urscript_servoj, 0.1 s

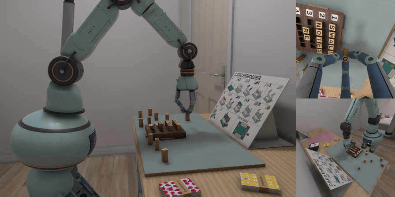R joints 3 25 104 1 42 17, 475 -24 126, 1 0 -100, 94 -35 1, 15, tips 0 -15 146, 14 8 147, -14 8 147. Torso joints 269. Base. Camera 189 -1007 364, 11 98 -18, 99 -12 -3
servoj([0.0518, 0.4414, 1.8119, 0.0174, 0.7365, 0.2957])
rq_move(228)
set_thumb([0.000, -0.015, 0.146])
set_index([0.014, 0.008, 0.147])
set_middle([-0.014, 0.008, 0.147])
set_torso([0.269])
set_base([0.000, 0.000, 0.0000])

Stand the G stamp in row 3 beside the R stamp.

servoj([0.0070, 0.3478, 1.9884, 0.0118, 0.6576, 0.8408])
rq_move(254)
set_thumb([0.000, -0.012, 0.145])
set_index([0.007, 0.004, 0.144])
set_middle([-0.006, 0.004, 0.143])
